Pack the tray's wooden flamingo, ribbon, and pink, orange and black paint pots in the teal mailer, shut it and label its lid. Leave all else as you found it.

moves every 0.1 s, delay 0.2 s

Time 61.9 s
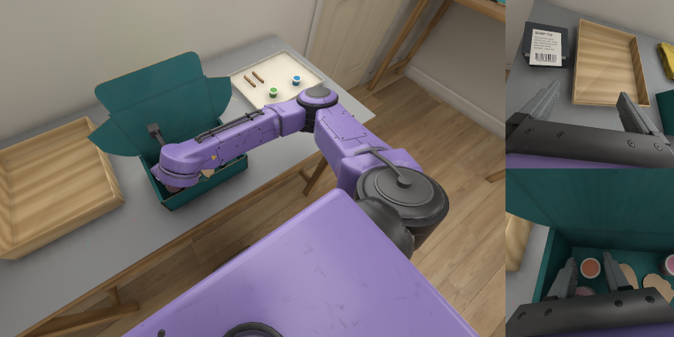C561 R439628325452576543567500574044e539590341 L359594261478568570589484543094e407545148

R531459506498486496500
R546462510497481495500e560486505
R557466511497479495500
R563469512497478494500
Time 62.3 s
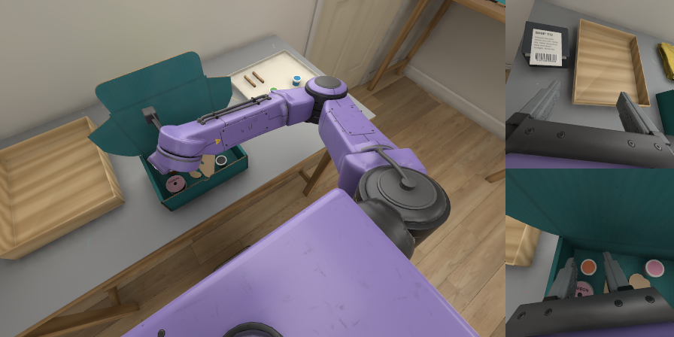C561 R445615326450578537560500580044e549583343 L359594261478568570589484543094e407546148

R554475509497482495500
R535484505498488497500
hold
hold
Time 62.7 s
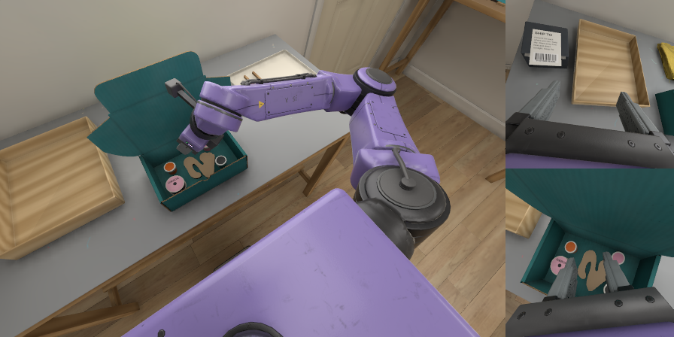C561 R463605329448582523540500591044e571579341 L359594261478568570589484543094e407546148

hold
hold
hold
hold
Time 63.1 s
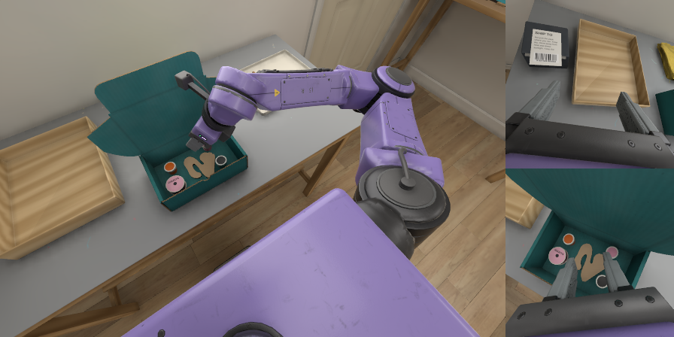C561 R466604329448583521538500593044e573579340 L359594261478568570589484543094e407546148

B496500496
B487500487
R501500500 B477500478
B476501476
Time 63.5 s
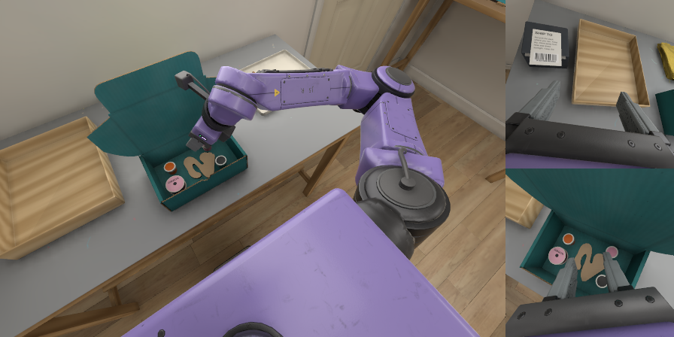C562 R466604329448583521538500593044e573579339 L359594261478568570589484543094e408545147

B484500485
B486500496
B476500503
B461500502
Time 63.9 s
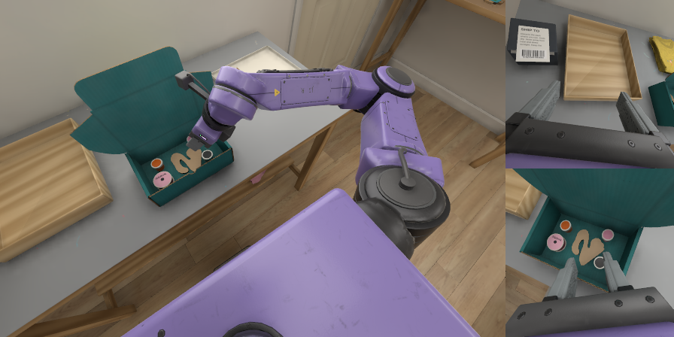C561 R465604329447582521538500593044e572579341 L358594261477568570589485543094e406545148

B453500501
B455500500
B467500500
B483500498
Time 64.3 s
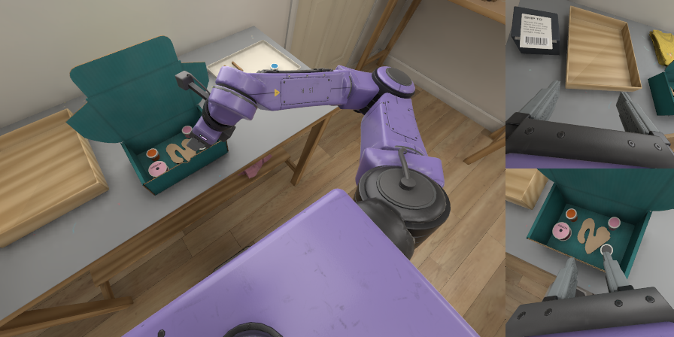C561 R465604330447582521538500593044e571579342 L358593262477567570589484543094e406546150

B489500491
B483500481
B477501476
B482500483
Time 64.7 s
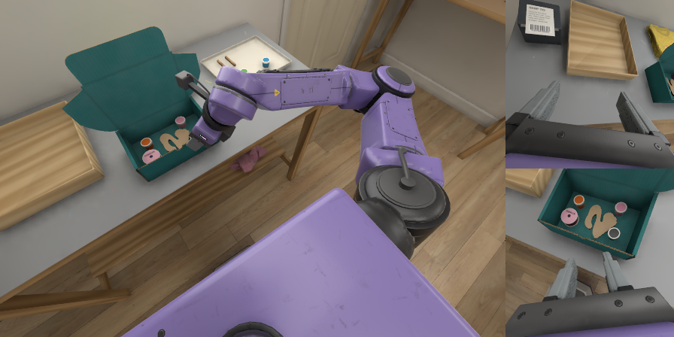C562 R466605329448583521538500593044e574579339 L359595261478568570589484543094e408545146

hold
hold
hold
hold
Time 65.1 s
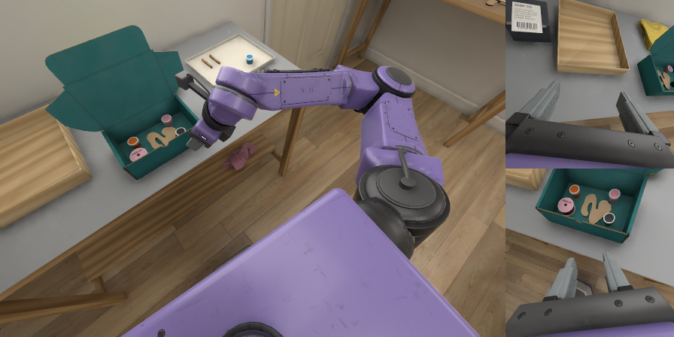C561 R465604330447582521538500593044e571579342 L358593262477567570589485543094e406546149

hold
hold
hold
hold
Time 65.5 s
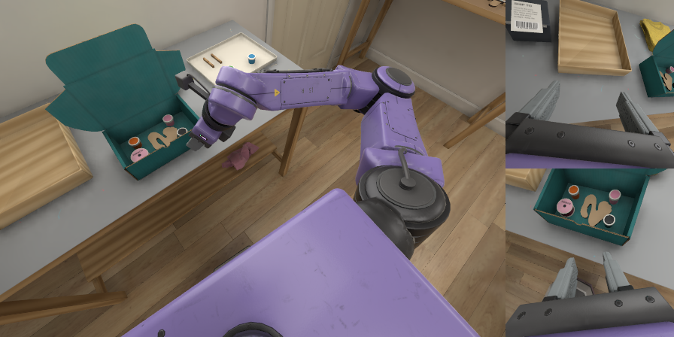C561 R465604329448583521538500593044e572579341 L358594262478568570589484543094e406546148

hold
hold
hold
hold
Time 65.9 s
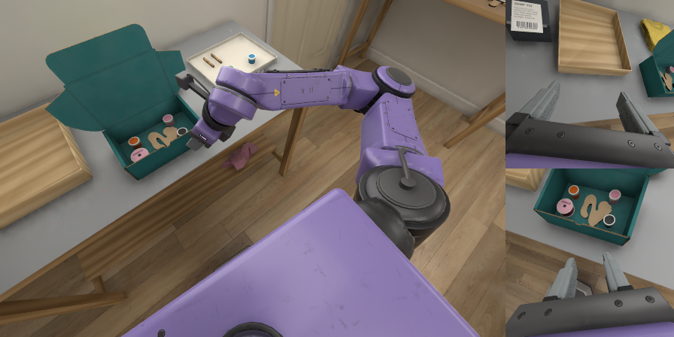C561 R466604329448583521538500593044e573579340 L359594261478568570589484543094e407546148

R494492523501500503500 L509499522500503501500
R489484545502500505500 L518497544500507503500e466517520
R485477564503500508500 L526495563501509504500e450535531
R484476570503499508500 L528494569501509505500e445549540
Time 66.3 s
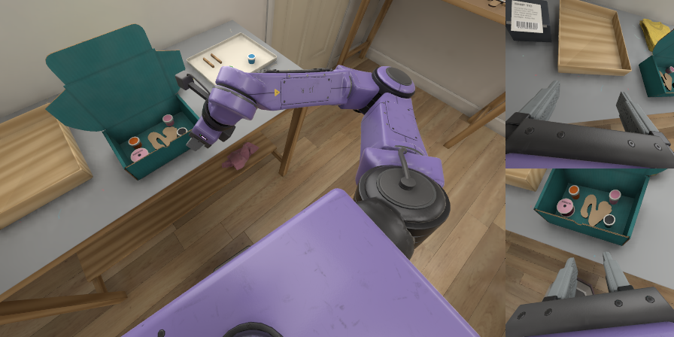C561 R465603332447582521538500593044e573578340 L360594264478568570589485542094e403547151

R484475571504499509500 L528493569501508505500e446554549
R484475570504499509523 L529492567500507505496
R484475570504500510500e494500503 L530492567500507505500e457543568
R484477570504500510540e485503504 L531491568500507505493e464534573
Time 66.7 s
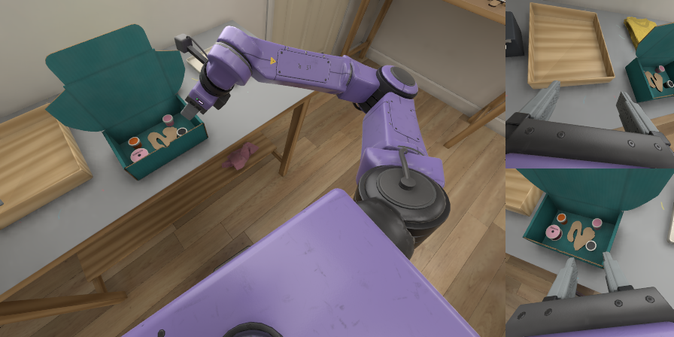C561 R460595354440576524537500593044e573578340 L369592286482567573594489533094e385563165

R481483565504500510540 L532487567501507505500
R479490556504499509540 L534484565501507505500
R483495537503499507540 L534482562501507505500
R491498519502500504522 L533484560500508505500
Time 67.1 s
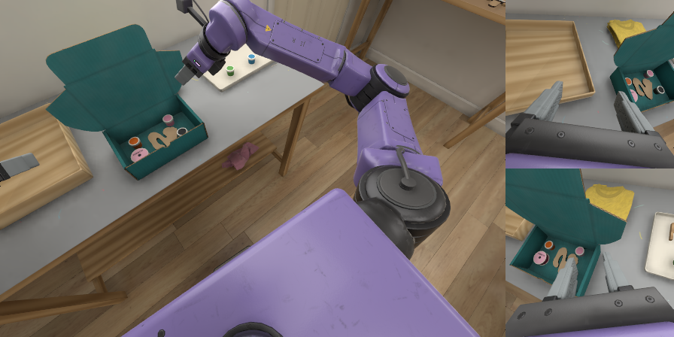C561 R453588379431567526536500593063e567579342 L380588310485565574597495524086e375573189

L525495556501507504500
L515507550501505503500
L506512534
R499500499
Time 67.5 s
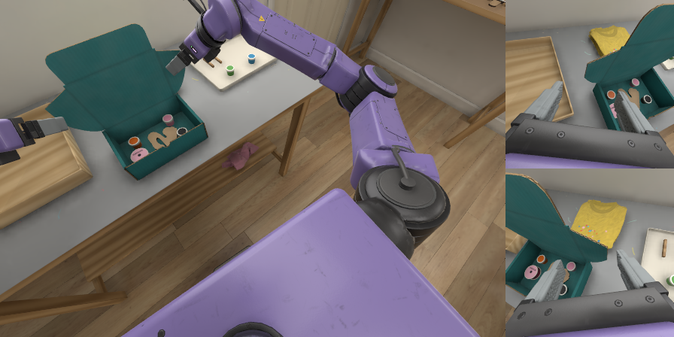C561 R451587384429565527536500593085e565580342 L389585327487565575598499517086e374574210

hold
hold
hold
hold
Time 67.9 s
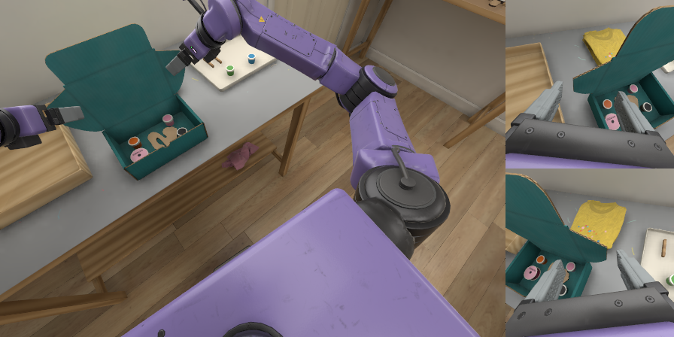C561 R451588384429564527536500593085e565580342 L389587334488564576599500516086e374575214

hold
hold
hold
R488511505 L498511513e503508513
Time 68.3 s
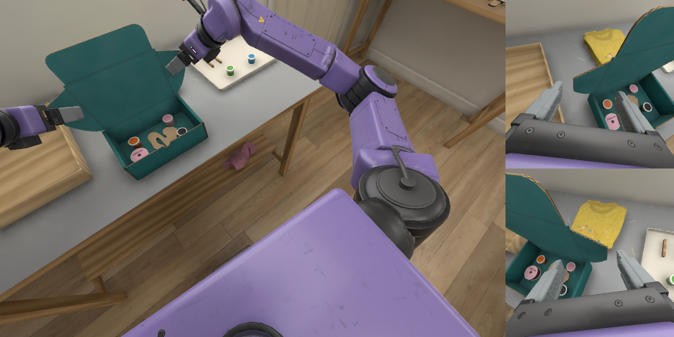C561 R451588384429564527536500593085e565580342 L389587334488564576599500516086e374575214

R476522510 L496522526
R468530513 L495530534
R470528513 L494528533
R480519508 L497519522
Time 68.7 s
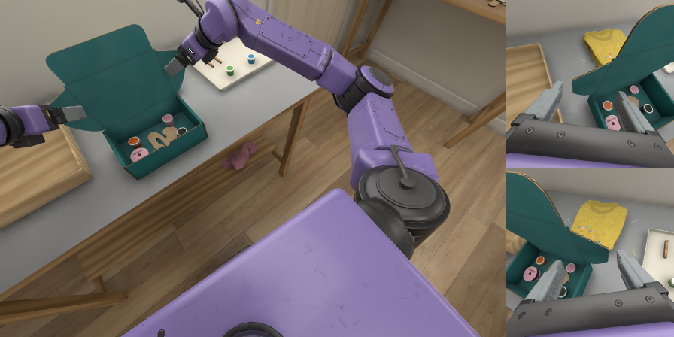C561 R446591386429564527536500593085e559582343 L389591339488564576599500516086e375578220

R491509502500501500482 L500508510500499500481
R499502499500507500500 L502502501500493501500
R503500498500514500500 L502500496500486501500
R505500496500520500500 L502500494500481501500
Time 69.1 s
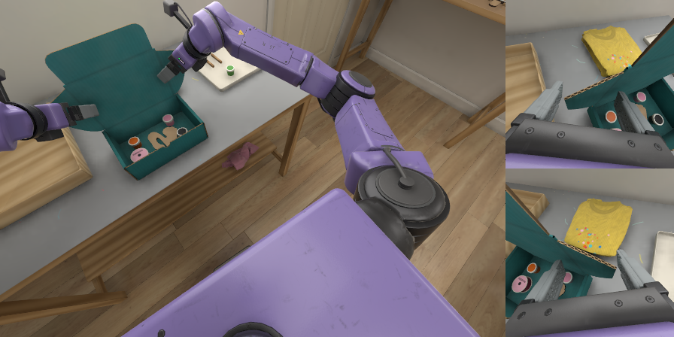C561 R440597388429565528536500593068e555583343 L388597345488565575599500517068e377580224

R506500495501522500491e500500500 L503499493500478500491
R508499494501523500500 L504499492500477500500
R507499491500523500488 L508499491500477500489
R508499489500522501500 L510499490500479500500
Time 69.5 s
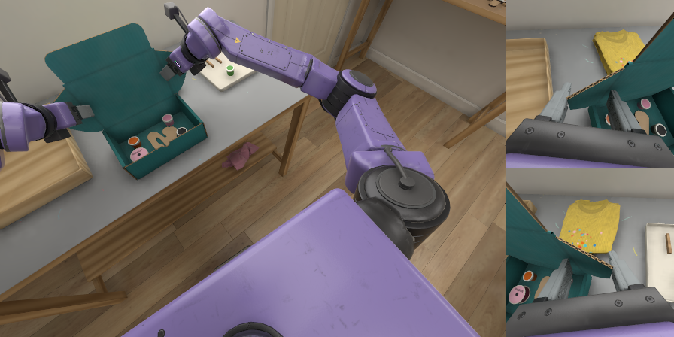C561 R442598387436565542555500584060e556583343 L388597343472565571593500537060e377578227

R507499485500519500485 L513499490500481500484
R505499483501515500500 L516499491500485501500e506494517
R502500482500511500486 L517500494500489501487
R499500481500507500500 L519500497500493500500
